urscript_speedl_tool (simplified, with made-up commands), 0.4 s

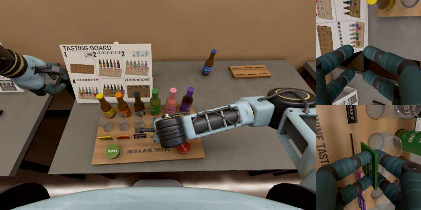R 7 525 217, -11 91 40, 0 -40 92, 0, tips 18 -3 128, 19 11 132, -19 12 133, -19 -1 126. L -329 345 298, 0 92 39, 0 39 -92, 12, tips 19 1 128, 19 -27 131, -19 -27 131, -19 0 125. Base. Head 0 57. Camera 1469, 0 84 54, 100 0 0

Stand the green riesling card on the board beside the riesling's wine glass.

right: speedl(in_tool([-0.002, -0.026, 0.056, 0.00, 0.01, 0.02]), a=5)
right: rq_move(255)
right: set_thumb([0.000, 0.000, 0.000])
right: set_index([0.000, 0.000, 0.000])
right: set_middle([0.000, 0.000, 0.000])
right: set_ring([0.000, 0.000, 0.000])
left: speedl(in_tool([0.000, 0.000, 0.000, 0.00, 0.00, 0.00]), a=5)
left: rq_move(226)
left: set_thumb([0.000, 0.000, 0.000])
left: set_index([0.000, 0.000, 0.000])
left: set_middle([0.000, 0.000, 0.000])
left: set_ring([0.000, 0.000, 0.000])
set_base([0.000, 0.000, 0.000])
set_head([0.00, 0.00])
